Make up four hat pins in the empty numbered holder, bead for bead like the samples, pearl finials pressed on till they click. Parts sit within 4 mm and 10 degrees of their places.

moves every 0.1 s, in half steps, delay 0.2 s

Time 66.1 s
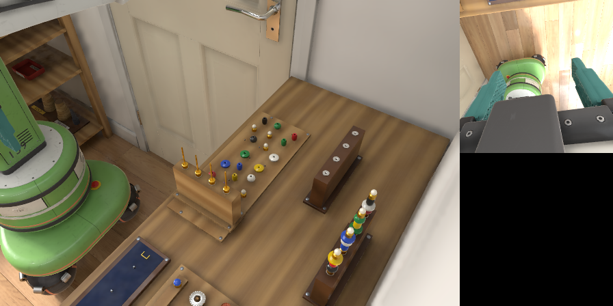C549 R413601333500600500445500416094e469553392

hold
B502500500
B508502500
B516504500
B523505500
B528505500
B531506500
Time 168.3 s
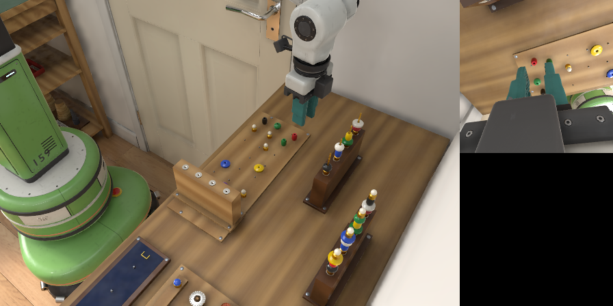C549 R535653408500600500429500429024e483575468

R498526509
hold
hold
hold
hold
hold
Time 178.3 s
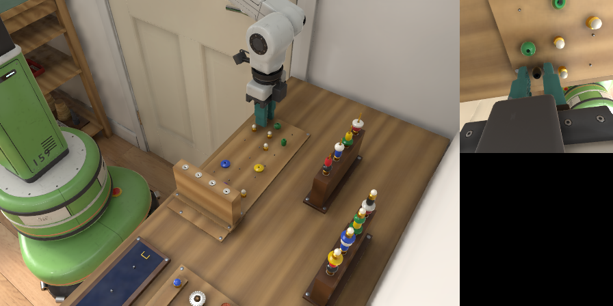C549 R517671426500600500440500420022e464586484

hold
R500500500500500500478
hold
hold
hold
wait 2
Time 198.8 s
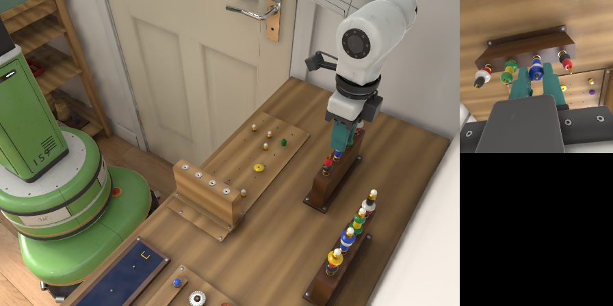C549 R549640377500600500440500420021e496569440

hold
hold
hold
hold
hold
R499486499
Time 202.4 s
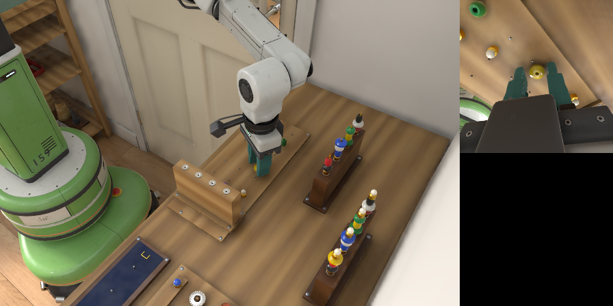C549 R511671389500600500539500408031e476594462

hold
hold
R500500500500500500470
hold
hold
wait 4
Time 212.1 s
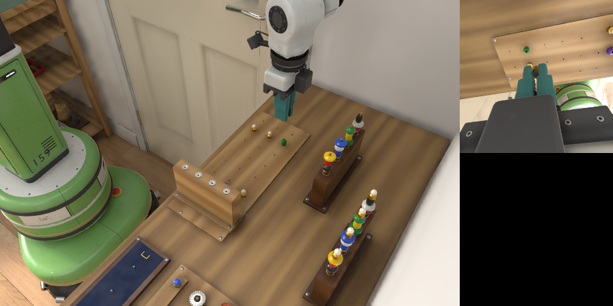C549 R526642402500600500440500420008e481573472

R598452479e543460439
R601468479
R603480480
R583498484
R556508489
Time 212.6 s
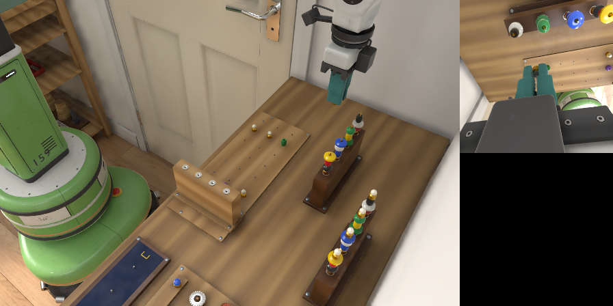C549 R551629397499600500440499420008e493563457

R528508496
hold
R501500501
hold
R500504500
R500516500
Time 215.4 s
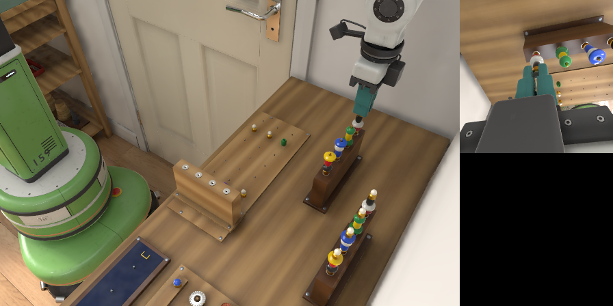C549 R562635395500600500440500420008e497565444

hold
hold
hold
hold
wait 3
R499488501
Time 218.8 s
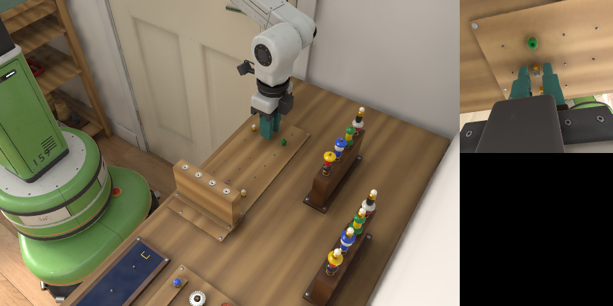C549 R519670414500600500440500420020e471586477

hold
R500500500501500499480
hold
hold
hold
hold
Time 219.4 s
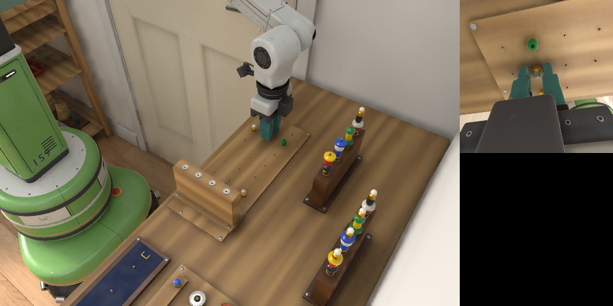C549 R519670414500600500440501420020e471586477

hold
hold
hold
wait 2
R500474500
R501448499
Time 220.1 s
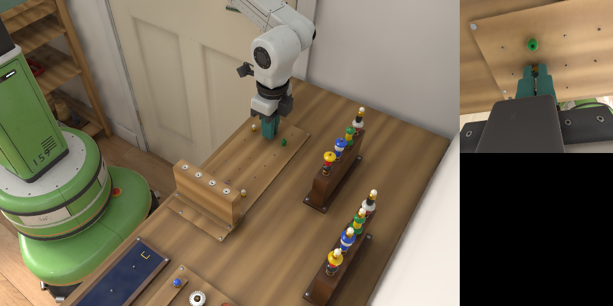C549 R519670414500600500440501420008e471586477

R508420494
R517404488e526448505
R530400476e538444489
R544406464e544450473
R558416455e551456457
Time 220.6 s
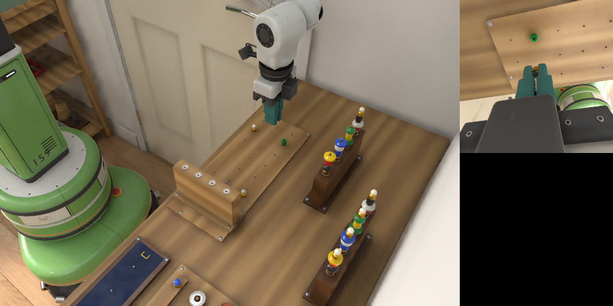C549 R522652412501600500440501420008e476575478

R566426449e552458447
R571438443
R578450439
R582468437500500500500
R582480437
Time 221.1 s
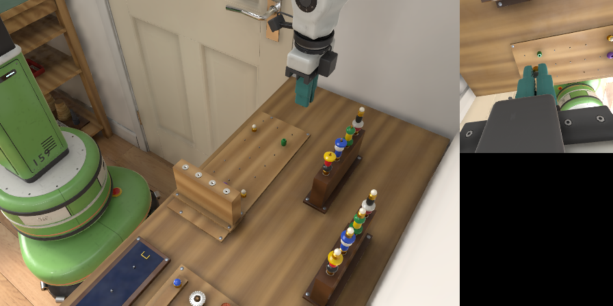C549 R536633401500600500440500420008e487566467

R566496449e531486420
R545508466
R523508483
hold
hold
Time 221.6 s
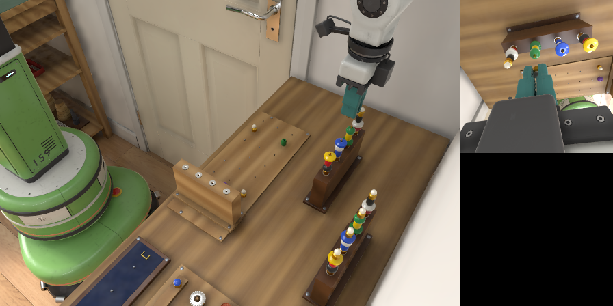C549 R555629387499600500440500420008e497562445

hold
hold
hold
R500514500
R500530500
R500534500
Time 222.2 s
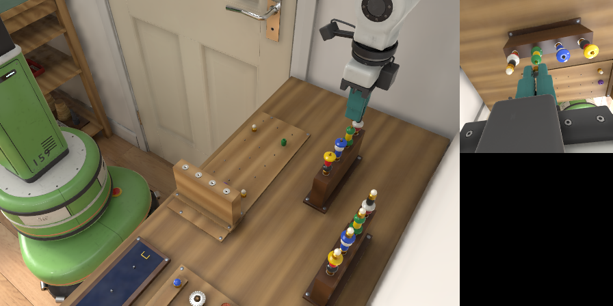C549 R556630386500600500440500420008e497563444

R500526500
R500522500
R499528501
R499530501
R499526501
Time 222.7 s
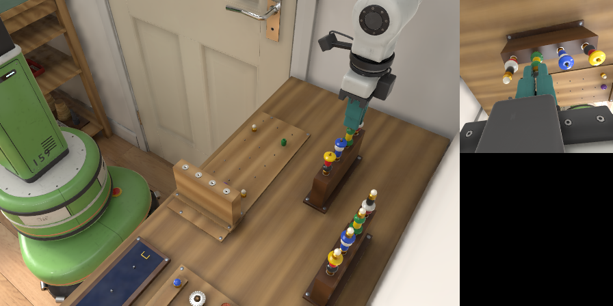C549 R556635386500600500440500420007e497566442

R499514501
R497502503
R497494503
R499486501
hold
hold
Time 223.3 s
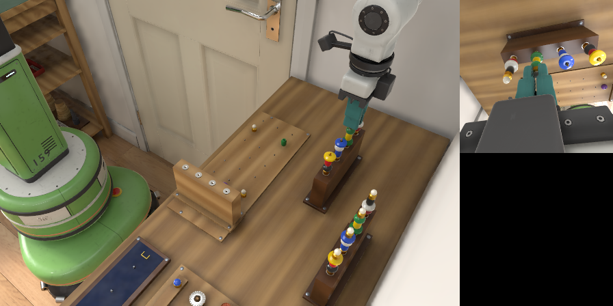C549 R556635386500600500440500420007e497566443

R500498500
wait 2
R500506500
R500512500
R500510500
hold
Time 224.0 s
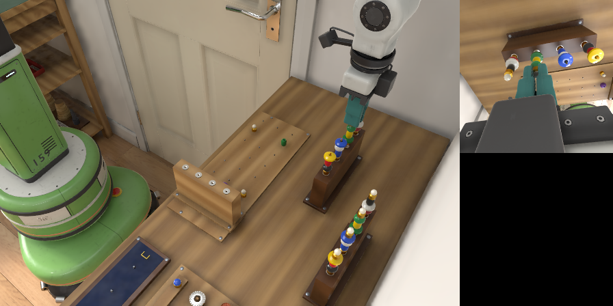C549 R556635386500600500440500420007e497566443

R499500501
hold
R499500501500500500513
hold
hold
hold
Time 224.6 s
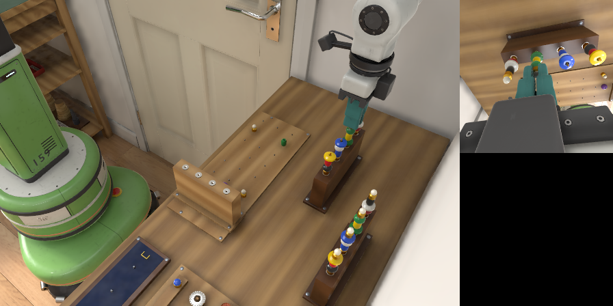C549 R556635386500600500440500420007e496566443

hold
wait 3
R499500499
Re503490500
R500496500
R500478503
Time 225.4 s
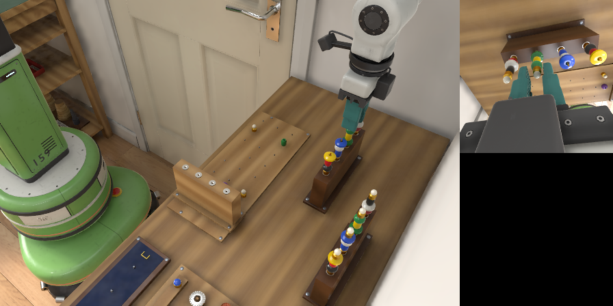C549 R556636386500600500440500420020e497566443

R493462505
R467464524
R440480545
R423502560
R420518560e457514591
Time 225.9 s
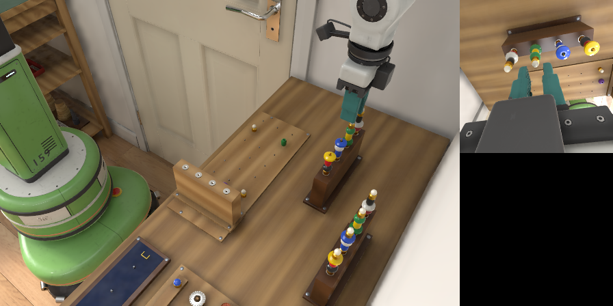C549 R551629389500600500440500420020e494563453

R420532560e454518583
R422538558e449524576
R423546557e447532566
R427550552e446530562
R431558551e446532553
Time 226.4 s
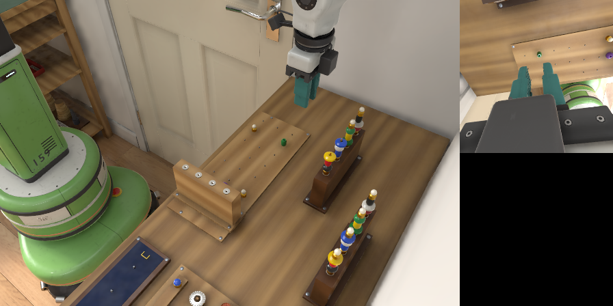C549 R531636405501600500440501420020e482569474

R435564546e444532549
R442572542
R452574534
R470562524
R482544513
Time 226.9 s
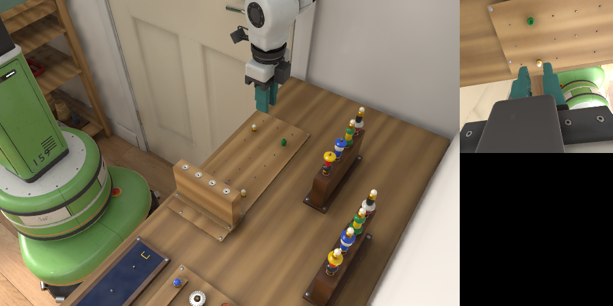C549 R514653417500600500440500420020e468578485

R492522506
hold
R500500500
R500500500
R500502500
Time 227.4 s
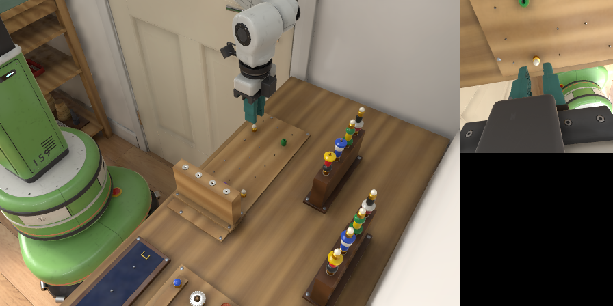C549 R510661420500600500440500420020e465582486

R499514501
R500528500
R500534500
R499530499
R500522500
R500516500
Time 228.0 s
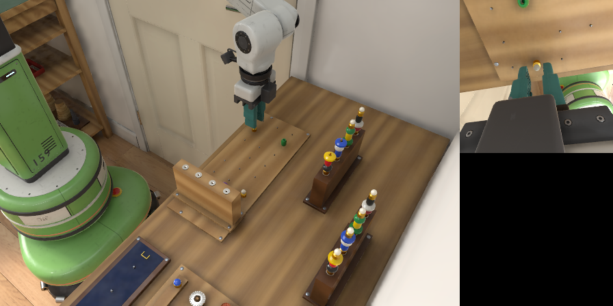C549 R510667420500600500440500420020e464585484

hold
hold
R500500500
hold
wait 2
R500498500500500500480
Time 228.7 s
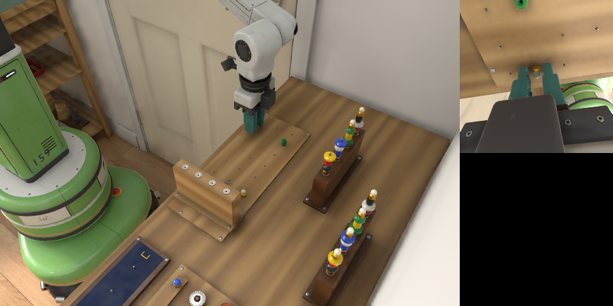C549 R510670420500600500440500420020e464586484

hold
hold
hold
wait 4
R500478500e506484505
R501452499e509470511
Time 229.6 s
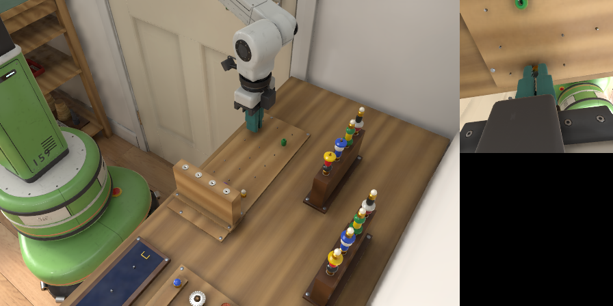C549 R510670420500600500440500420007e464586484

R508424491e516460509
R516406482e526456502
R530404468e539456487
R539412455e551460471
R550422443e559462457
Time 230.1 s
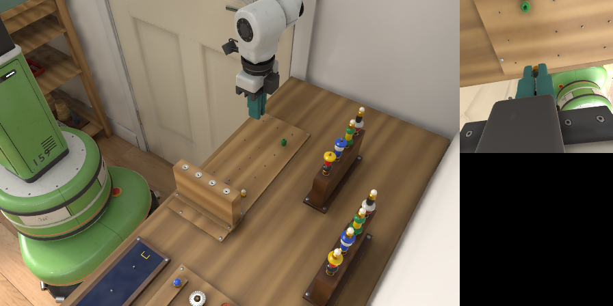C549 R513653417500600500440500420007e470576484

R557430435e561468442
R562442432e560468435
R564452428
R568462424
R570470421
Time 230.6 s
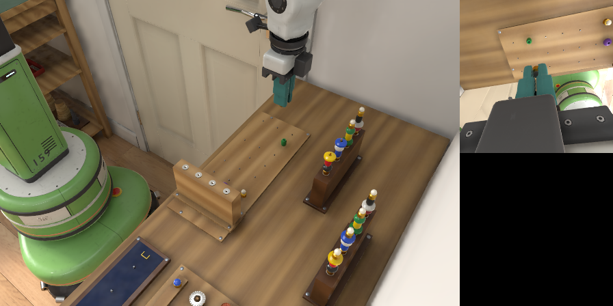C549 R525635403500600500440500420007e482569473

R572482422e546482406
R568492427e539486405
R554502441e527494421
R538508459e515496446
R520506481
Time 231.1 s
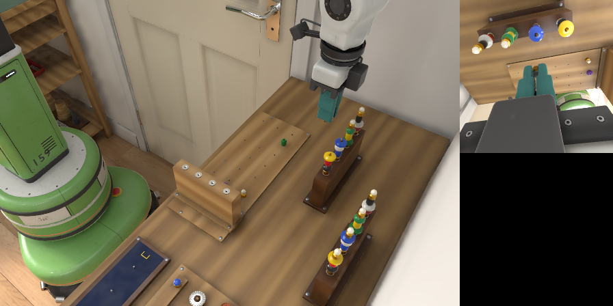C549 R544629383499600500440500420007e495564449

hold
R500502500
hold
R500502500
R500514500
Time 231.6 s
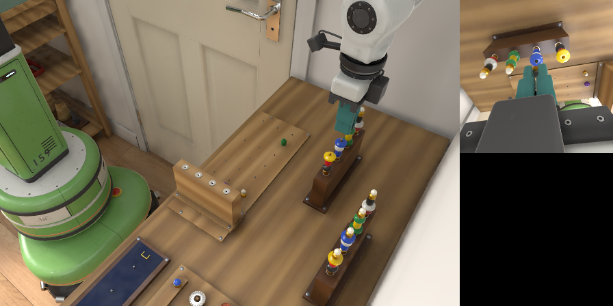C549 R549630377500600500440500420007e498563441

R500528500
R500532500
R500526500
R500524500
R499530501
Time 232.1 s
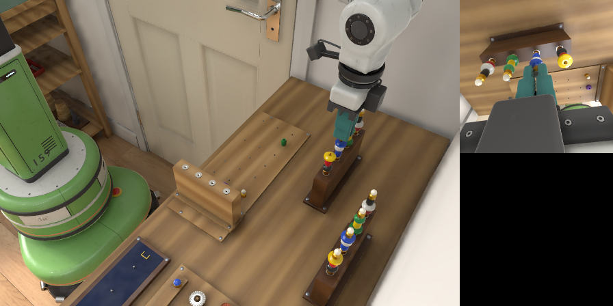C549 R549635377500600500440500420007e497566440

R499530501
R499526501
R499516501
R499502501
R499494501
R499486501
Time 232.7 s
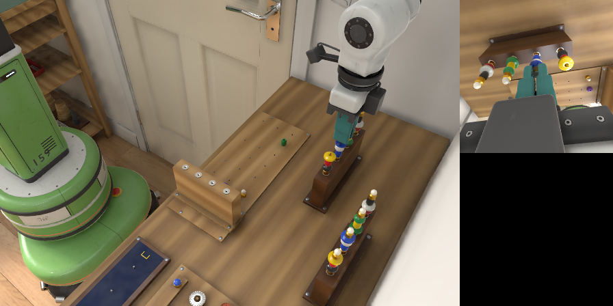C549 R549635377500600500440500420007e497567440

hold
hold
hold
R499506499
R500514500
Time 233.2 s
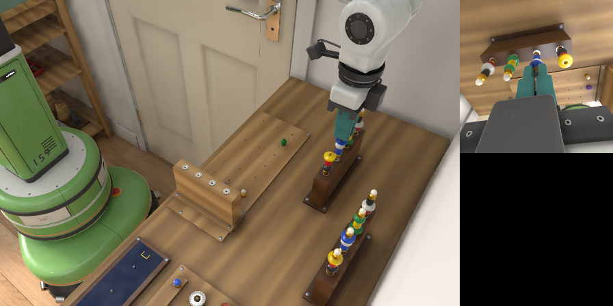C549 R549634377500600500440500420007e497566441

R499512501
hold
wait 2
R500502500500500500513
hold
hold
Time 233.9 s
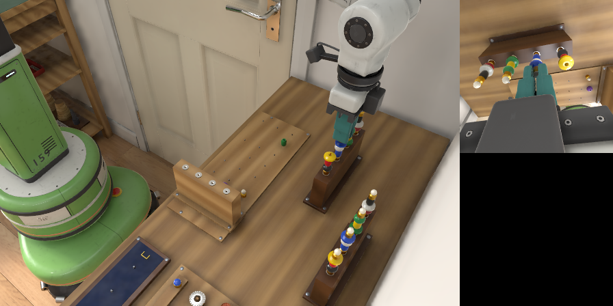C549 R549635377500600500440500420007e497567441

hold
hold
hold
R497486500
R494464500e505478507
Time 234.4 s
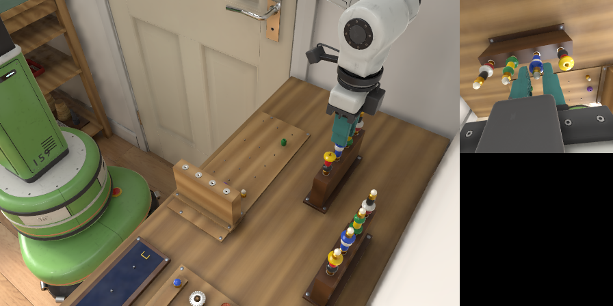C549 R549636377500600500440500420020e497567440

R477458498500494500500e503478514
R450474495500484500500e497490527
R432496491500474500500
R427510490500466500500
R429520492500462503500
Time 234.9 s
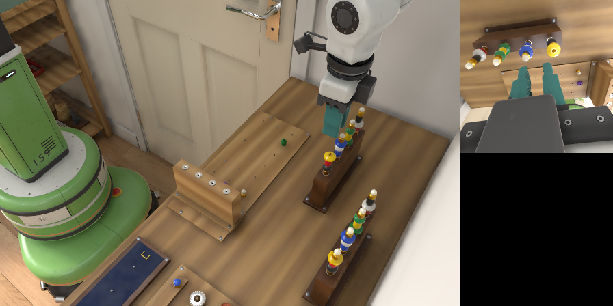C549 R540629376501600500449500414020e496565446

R432526491500460503500
R435532491500460500500
R437536491500460500500e486530512
R439540493499462501500e485532511
R440542494500462500500e483536509
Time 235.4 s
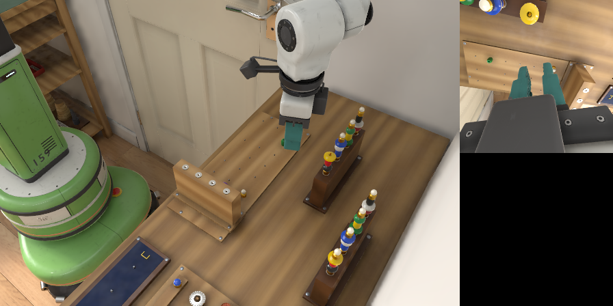C549 R522637374500600500483500402020e492573451

R443546494500460500500e482542505
R449552494500460500500e480544501
R453556495500462500500e479546499
R457558496500462500500e477546498
R466556496499464501500e477544498
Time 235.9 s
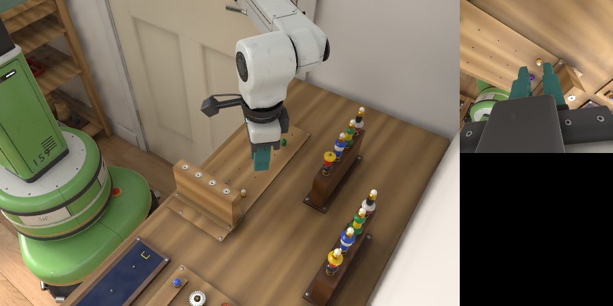C549 R509648372500600500515500401020e489581452

R476552497500472500500
R486538498500482500500
hold
hold
R500500500
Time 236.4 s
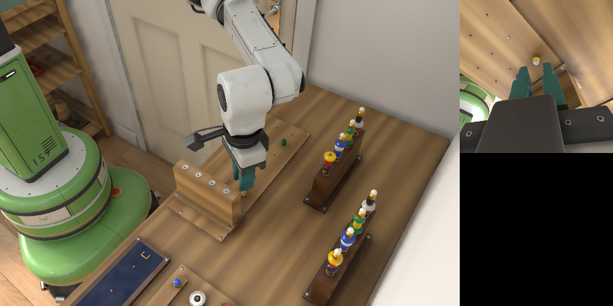C549 R502661371500600500539500408020e483591451

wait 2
R500514500
R500530500
R499534501
R500530500
R500522500
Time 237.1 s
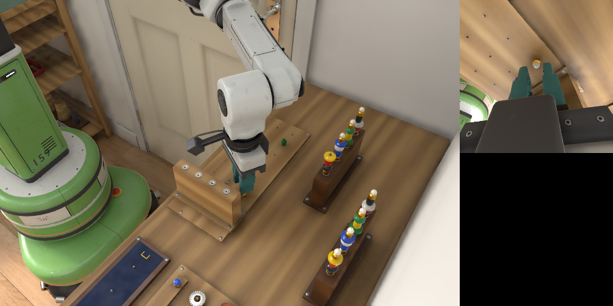C549 R502664371500600500539500408020e482593451

R500516500
R500508500
hold
hold
hold
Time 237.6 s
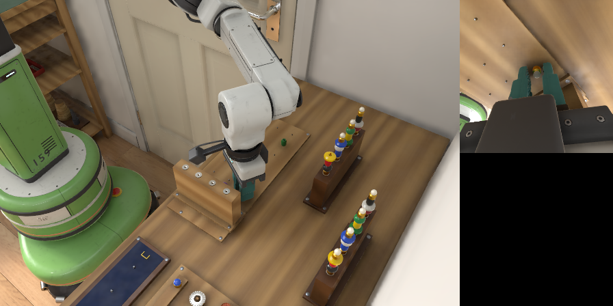C549 R502670371500600500539500408020e481596450

R500498500500500500480
hold
hold
hold
hold
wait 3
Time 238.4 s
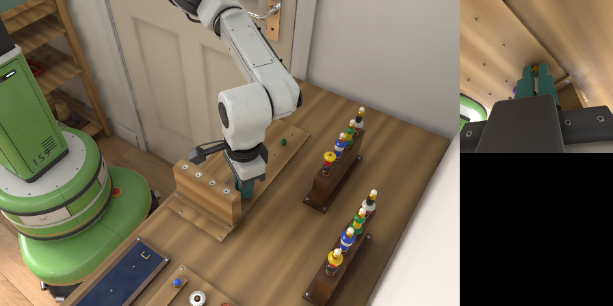C549 R502670371500600500539500408008e481596450

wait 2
R499476501
R500450500e514474508
R506430500500510500500e521462506
R511424500500520500500e526456505
R518426498500530500500
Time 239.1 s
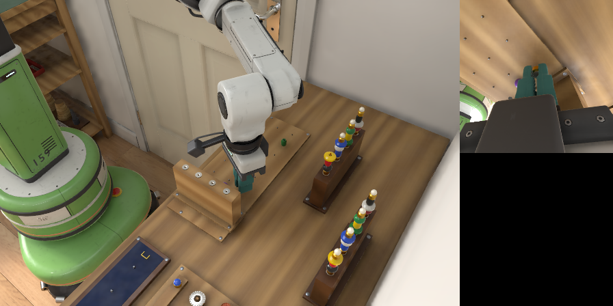C549 R502663371500600500538500408008e482593451

R524432498501536501500
R532436497501540501500
R538440497500540500500
R544444497500538500500
R549448497500538500500e522452488
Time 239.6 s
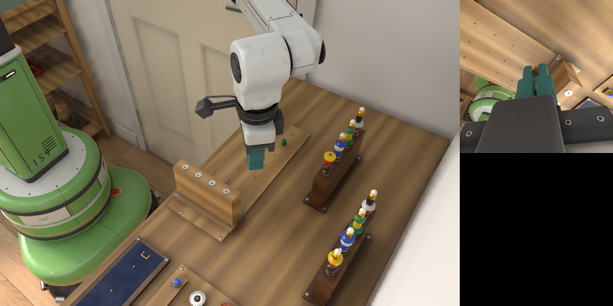C549 R510643371500600500505500400008e490579451

R554454495500540500500e521454486
R558460496500540500500e518460484
R561466496500540500500
R566472496499538499500
R568480494499538499500
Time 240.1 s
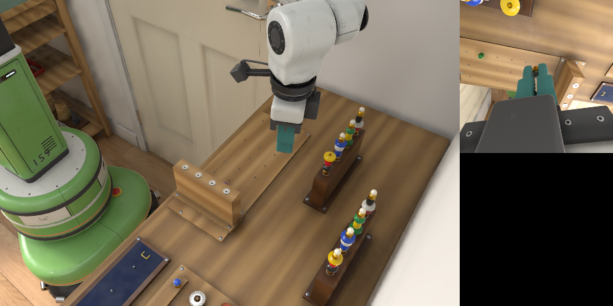C549 R523632370499600500472500404008e494570447

R568488494500538500500
R561500496501532499500
R549508497500524497500
R528506499499514499500
hold
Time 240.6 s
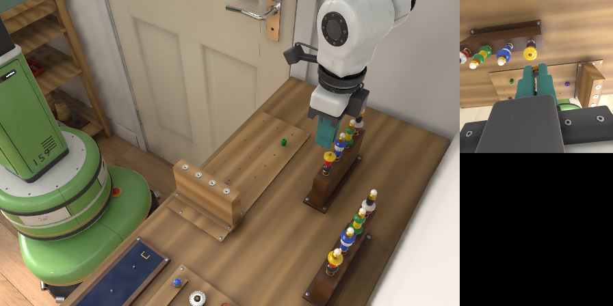C549 R541630368500600500442500419008e498565438

hold
hold
R500516500
R500530500e500508494
R499532499
R499526499
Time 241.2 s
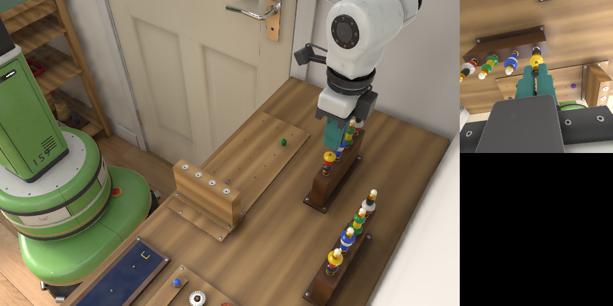C549 R542631369500600500440500420008e498566438

R500524500
R499530501
R499532501
R499526501
R499514501
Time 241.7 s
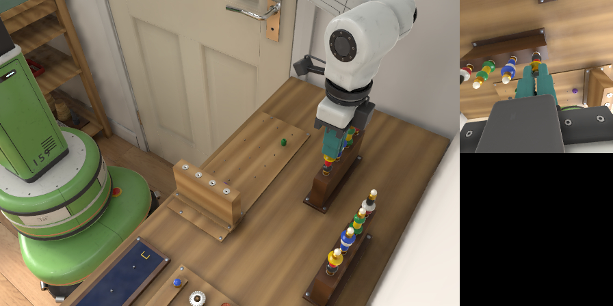C549 R543635368500600499440499420008e497567437

R497502503
R499492501
R499486501
hold
hold
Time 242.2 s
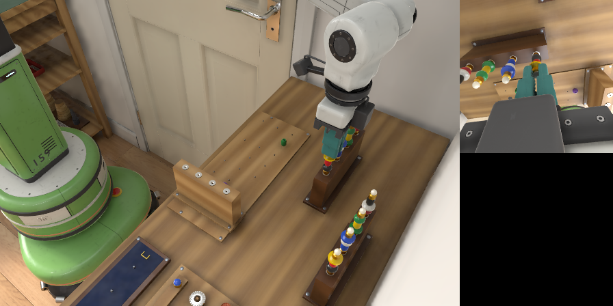C549 R543635368500600500440500420008e498567437

hold
R499506501
R500512500
hold
R499502499
